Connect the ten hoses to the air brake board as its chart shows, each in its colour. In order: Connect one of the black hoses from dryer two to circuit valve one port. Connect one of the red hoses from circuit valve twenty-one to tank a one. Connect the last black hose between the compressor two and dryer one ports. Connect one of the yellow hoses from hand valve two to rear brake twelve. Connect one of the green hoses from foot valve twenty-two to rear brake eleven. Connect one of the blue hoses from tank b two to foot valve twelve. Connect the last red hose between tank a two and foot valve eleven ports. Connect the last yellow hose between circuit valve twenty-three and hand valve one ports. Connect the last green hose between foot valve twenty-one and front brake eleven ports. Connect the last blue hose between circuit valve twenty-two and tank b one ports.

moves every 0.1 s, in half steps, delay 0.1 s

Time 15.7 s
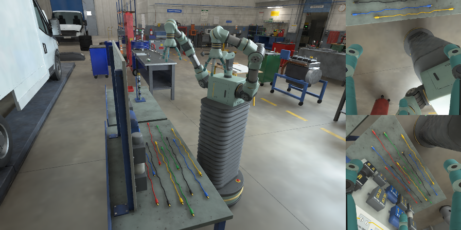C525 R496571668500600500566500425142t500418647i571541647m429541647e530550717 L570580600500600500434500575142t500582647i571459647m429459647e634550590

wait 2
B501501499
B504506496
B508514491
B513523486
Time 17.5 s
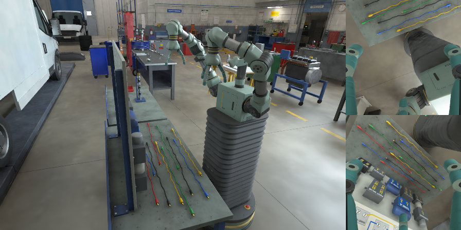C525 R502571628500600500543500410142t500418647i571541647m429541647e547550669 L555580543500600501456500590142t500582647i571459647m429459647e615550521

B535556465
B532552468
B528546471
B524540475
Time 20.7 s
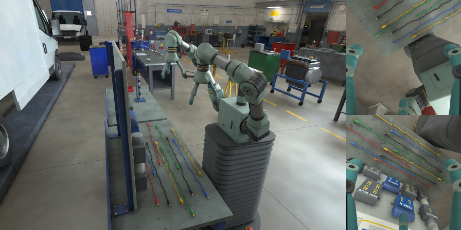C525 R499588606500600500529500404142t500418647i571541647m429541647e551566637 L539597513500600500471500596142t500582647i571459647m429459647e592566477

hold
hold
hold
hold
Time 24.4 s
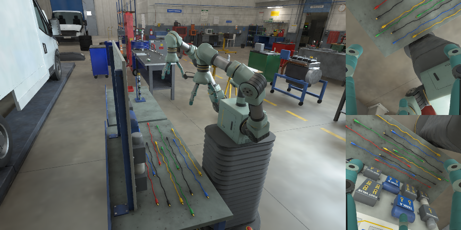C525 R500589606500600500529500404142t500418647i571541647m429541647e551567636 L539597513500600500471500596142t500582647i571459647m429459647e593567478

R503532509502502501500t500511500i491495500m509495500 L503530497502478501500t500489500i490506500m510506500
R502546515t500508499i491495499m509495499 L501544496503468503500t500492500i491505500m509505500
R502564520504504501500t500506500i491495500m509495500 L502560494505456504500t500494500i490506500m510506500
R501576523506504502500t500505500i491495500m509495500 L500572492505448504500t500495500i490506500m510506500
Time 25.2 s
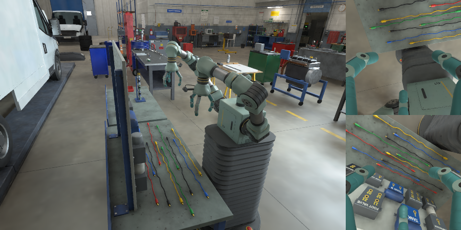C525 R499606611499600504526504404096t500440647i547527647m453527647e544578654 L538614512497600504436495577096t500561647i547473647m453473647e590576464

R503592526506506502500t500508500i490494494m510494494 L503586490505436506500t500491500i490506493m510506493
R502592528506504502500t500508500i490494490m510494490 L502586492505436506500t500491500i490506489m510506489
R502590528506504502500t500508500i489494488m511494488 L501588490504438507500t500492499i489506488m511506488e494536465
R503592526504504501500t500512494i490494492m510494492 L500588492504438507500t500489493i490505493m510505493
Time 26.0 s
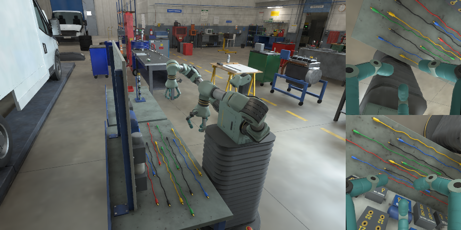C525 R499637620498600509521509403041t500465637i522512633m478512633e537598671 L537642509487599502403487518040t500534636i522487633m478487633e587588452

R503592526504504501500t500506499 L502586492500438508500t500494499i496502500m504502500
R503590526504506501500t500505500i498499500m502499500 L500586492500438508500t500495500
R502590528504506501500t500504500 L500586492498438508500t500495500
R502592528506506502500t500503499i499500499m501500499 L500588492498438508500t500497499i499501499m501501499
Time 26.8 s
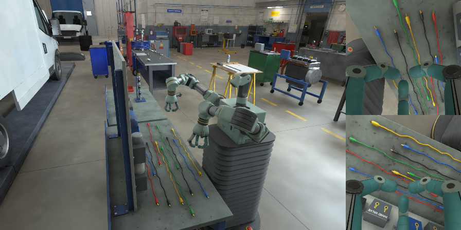C525 R499667629497599515515515402020t500480632i515509631m485508631e535617681 L536671506482598489415479452016t500519631i513493630m487493630e577597451

R502592528506504502500 L500588492496438505500
R502592528504504501500t500500501 L500586492496438505500
R503590526506504502500 L500586492494438505500
R503590526504504501500 L500586492493438504500
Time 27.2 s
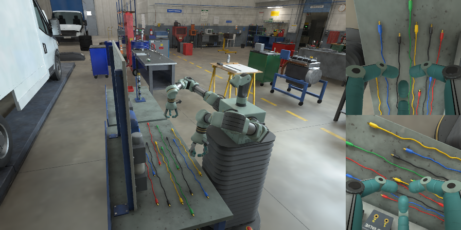C525 R499683634498598518513518403022t500481632i516509632m484509632e535625684 L536685505484597481437475426021t500519632i516491632m484491632e567603454

R503590526506504502500 L498588493493438504500
R502592528506506502500 L498588493493438504500
R502592528 L498586493493436504500
R503592526504504501500 L498586491493438502500
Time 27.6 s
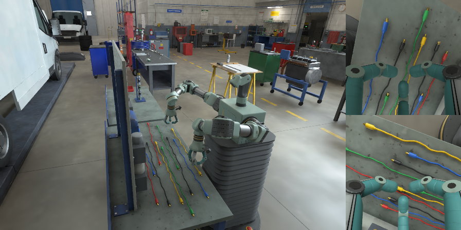C525 R498698638498598521511521403022t500481633i516509632m484509632e536632686 L536700504491596473466471410022t500520633i516491633m484491633e557613459

R503590526504504501500 L498586491493438502500
R503588526506504502500 L498584491493440502500
R501578523506504502500 L500576494493446502500e470570516
R501568519 L500564494494454500500e476558516
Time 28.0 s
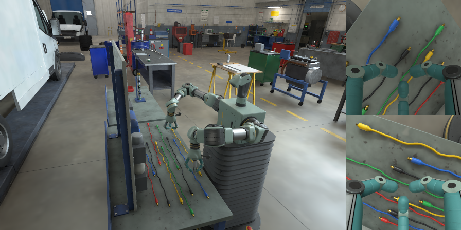C525 R498713643498597523508524403022t500481633i516509632m484509632e536639687 L535714503500594467499467406022t500520633i516491633m484491633e551626461

R502550513502502501500 L500548494496464501500
R503534509502502501500 L501534496498474499500
R503516505
L502506499
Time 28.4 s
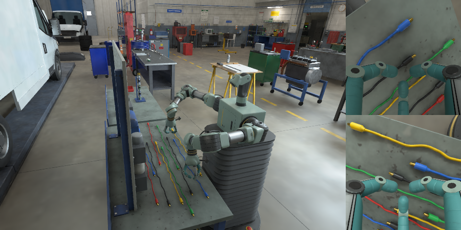C525 R498723646498597525507525404022t500481633i516509632m484509632e535642687 L535723502508593465521464409022t500520633i516491633m484491633e548634463

hold
R502498499
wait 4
R504494499 L503496497
R505492497
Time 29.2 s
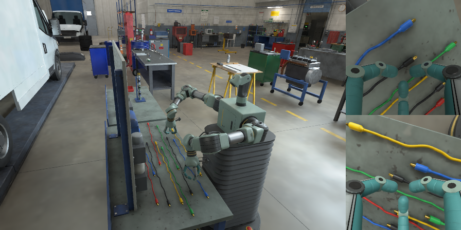C525 R498724646498597526506526404022t500481633i516509632m484509632e535643687 L535724502509593465523464409022t500520633i516491633m484491633e547635463

hold
hold
hold
Lt500499504
Lt500482505
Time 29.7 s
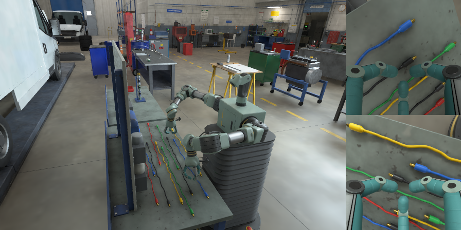C525 R499724646498597526506526404022t500481633i516509632m484509632e535642687 L535724501509593465523464409022t500520633i516491633m484491633e548635463

Lt500476496
Lt500469482
Lt500470471
Lt500477473
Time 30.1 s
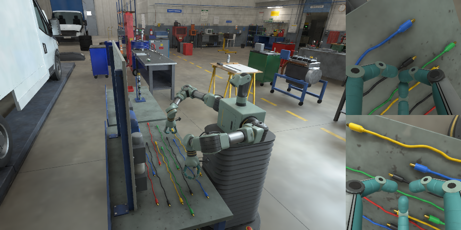C525 R498724646498597526506526404022t500481633i516509632m484509632e535642687 L535724501509593465523464409013t500495629i516491633m484491633e548635463

hold
hold
hold
Rt500513506
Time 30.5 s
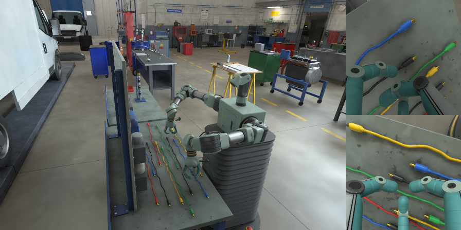C525 R498724646498597526506526404022t500481633i516509632m484509632e535642687 L535724501509593465523464409028t500472603i516491633m484491633e548635463

Rt500522500
Rt500528488
Rt500530473
Rt500526471
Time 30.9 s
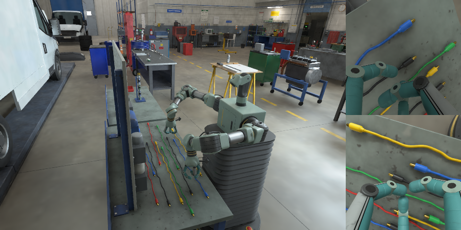C525 R498724646498597526506526404011t500502632i516509632m484509632e535642687 L535724501509593465523464409028t500472602i516491633m484491633e548635463

hold
hold
hold
hold
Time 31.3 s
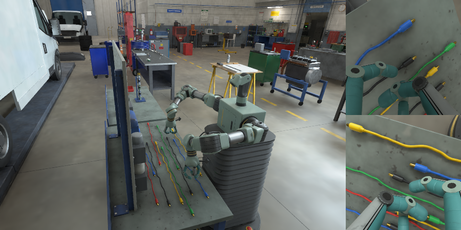C525 R498724646498597526506526404028t500528603i516509632m484509632e535642687 L535724501509593465523464409028t500472602i516491633m484491633e548635463

R499508502 L501506496
R495518503 L498518493
R488538505 L491536487499500502500
R484550506 L486550483
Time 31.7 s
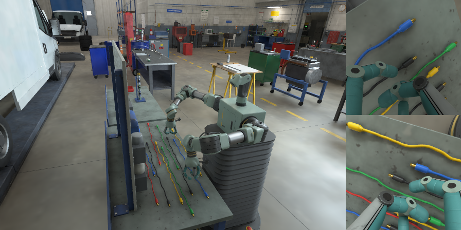C525 R498726646498597526506526404028t500528603i516509632m484509632e535643687 L535726501509593465523464409028t500472602i516491633m484491633e548636463

R481560507 L482560482
R481562507 L482562482
R484558506 L486558485
R488550505500500500500 L491550489
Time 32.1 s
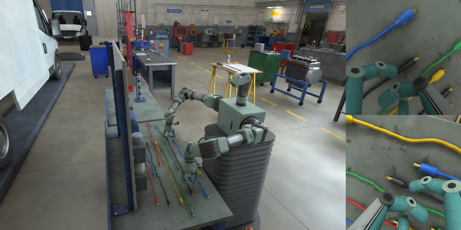C525 R495736647498597526506526404028t500528603i516509632m484509632e532647684 L532736498509593465523464410028t500472602i516491633m484491633e547642463

R493536502 L495536494
R498524499 L501524498
L502512499
hold
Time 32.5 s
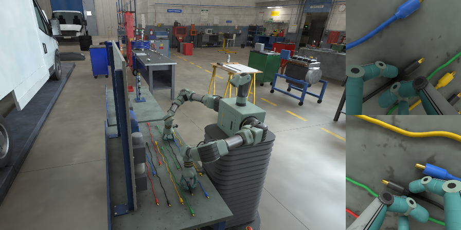C525 R493742648499597526507526404028t500528603i516509632m484509632e530650682 L531742497509593465523464410028t500472602i516491633m484491633e547648463

hold
hold
Ri490494502m510494502
Ri486492499m514492499
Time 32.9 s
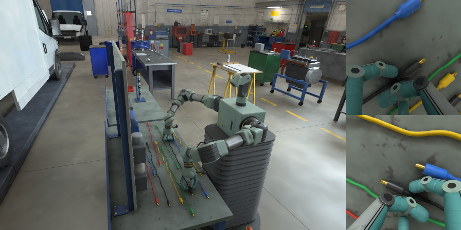C525 R493743648498597526507526404028t500528603i516509632m484509632e530650682 L531742497509593465523464410028t500472602i516491633m484491633e547648463

Ri484491494m516491494
Ri482490487m518490487
Ri481492484m519492484
Ri481495485m519495485
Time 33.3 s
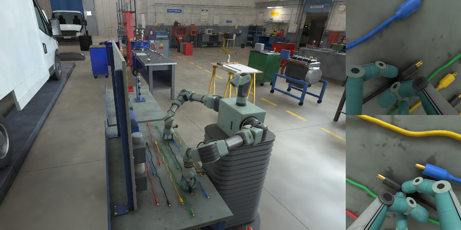C525 R493743648498597526506526404015t500528603i509499633m491499633e530650682 L531742497509593465523464410028t500472602i516491633m484491633e547648463

Ri482498487m519498487
Ri482499487m519499487
hold
hold
Li488507502m512507502
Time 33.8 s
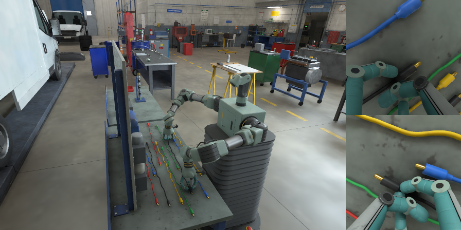C525 R493743648498597526506526404015t500528603i509498632m491498633e530650682 L531742497509593465523464410028t500472602i516491633m484491633e547648463

Li485509495m515509495
Li484509492m516509492
Li482509486m519509486
Li482507487
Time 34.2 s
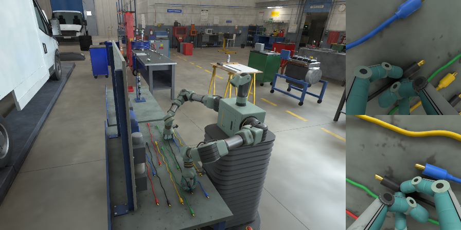C525 R493743648498597526507526404015t500528603i509498632m491498633e530650682 L531742498509593465523464410017t500472602i510497634m490497634e547648463

Lm518505488
Li482504488
Li482503488
hold
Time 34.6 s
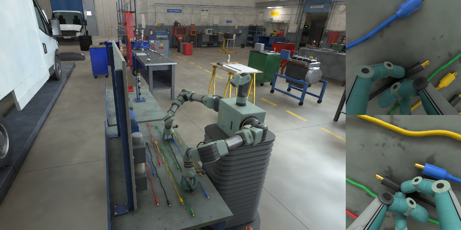C525 R493743647498597526507526404015t500528603i509499633m491499633e530650682 L531742498509593465523464409016t500472602i510500633m491500633e547648463

hold
R502488501 L503488497
R502474499e499484502 L503476497
R500446492500496500500e499472502 L501448496499502502500
R500422479500492500500 L502426488499506502500
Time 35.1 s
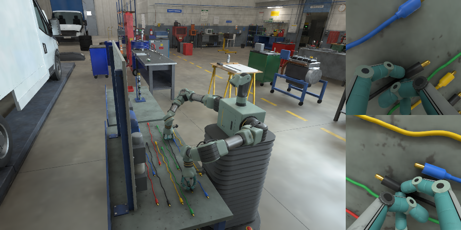C525 R493741647499597526507526404015t500528603i509499633m491499633e530650682 L531741498509593465523464409015t500472602i510499633m491500633e547648463

R495404455502478501500 L500406466501516504500
R492400424502464501500 L499402441500530506500
R489410390502444501500 L498412418501546511500
R487424362502432501500 L495426406500556513500
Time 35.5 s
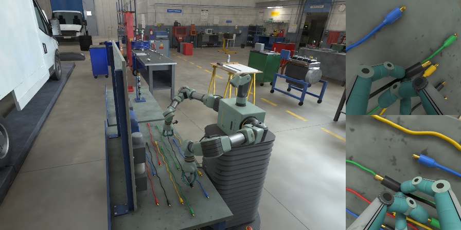C525 R492729642496597526516526405015t500528603i509499633m491499633e529643681 L530728494504594465517465408015t500472602i509500633m491500633e551637458

R488442346502426501500e423454397 L484440416502562513500
R485456337502426501500e419462381 L469448436502562513500
R479466337502428501500e424466372 L448454463504560514500
R470470336502432501500 L432456482504558514500
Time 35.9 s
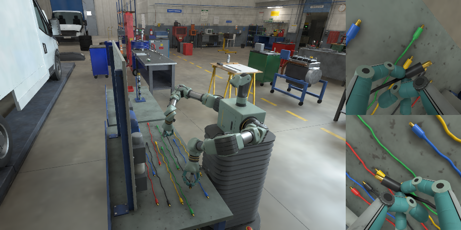C525 R489718619486596523550527418015t500528603i509499633m491499633e518636668 L527718480486594468489466407015t500472602i509500633m491501633e564626446

R463472338501434502500 L420460496505556512500
R460472337499434502500 L413462505507556511500
R459474339499432502500 L411466511507556511500
R460476337499430502500 L411470517509558511500
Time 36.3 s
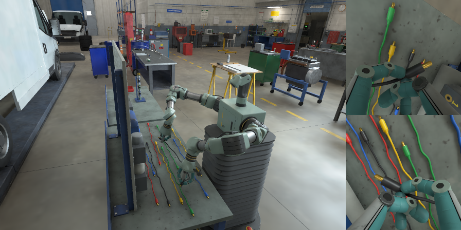C525 R484714592478596518577529443015t500528603i509499633m491499633e508632647 L515712479471593477462467413015t500472602i509500633m491501633e569623443

R461482338499428502500 L413476526511560512500
R464488336499426502500 L412482534512562510500e489518503
R470498338499426504500 L415492545514564508500e478524510
R474508337499426504500 L418504557514566508500e468532517
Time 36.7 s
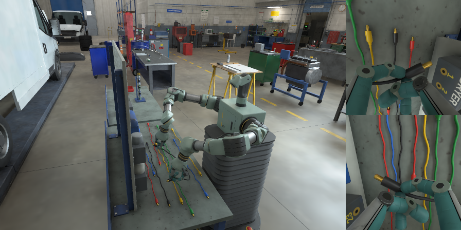C525 R477711566472596508593529477015t500528603i509499633m491499633e503631627 L500708482461592494438469428015t500472602i509500633m491501633e569624442

R480520346499430504500 L423520569514562508500
R487528358499438502500 L427532574513556506500
R492528389498452501500 L440536566509542505500
R495524421498468501500 L457532552505530504500
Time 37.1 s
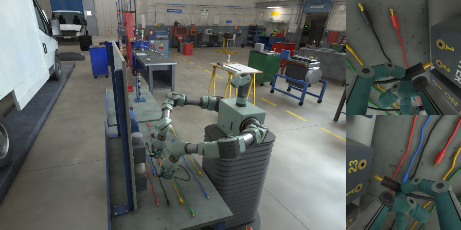C525 R472714540470595496594530515015t500528603i509499633m491499633e502635608 L486710493460590515418471451015t500472602i509500633m491501633e563630446

R498514458498482501500 L478520531
hold
hold
hold
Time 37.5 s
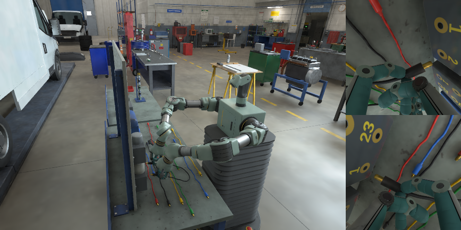C525 R472718529471595491591530528015t500528603i509499633m491499633e503639600 L481715499461589522412471462015t500472602i509500633m491501633e558635449

hold
L501498502
hold
hold
